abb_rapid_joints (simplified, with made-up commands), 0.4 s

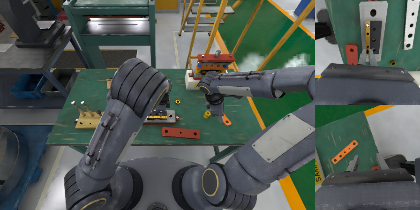R joints 10 23 18 117 -57 74 -32, 361 -311 203, -13 -49 -86, -97 26 0, 52. L joints -56 59 -37 97 20 44 100, 430 -21 111, 0 1 -100, 99 -10 0, 8. Torso joints 582. Base. Head 0 56. Camera 44 -2 764, 56 0 -83, 0 -100 0
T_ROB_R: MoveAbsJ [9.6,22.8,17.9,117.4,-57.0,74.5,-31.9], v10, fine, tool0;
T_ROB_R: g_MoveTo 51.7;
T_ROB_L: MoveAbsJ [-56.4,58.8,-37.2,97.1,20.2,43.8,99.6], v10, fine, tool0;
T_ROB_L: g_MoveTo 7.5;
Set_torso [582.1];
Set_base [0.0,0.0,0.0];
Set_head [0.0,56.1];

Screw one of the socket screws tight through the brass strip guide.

T_ROB_L: MoveAbsJ [-56.1,59.4,-36.8,96.7,20.8,43.5,100.2], v20, fine, tool0;
T_ROB_L: g_MoveTo 0.0;
Set_base [0.1,0.0,0.0];
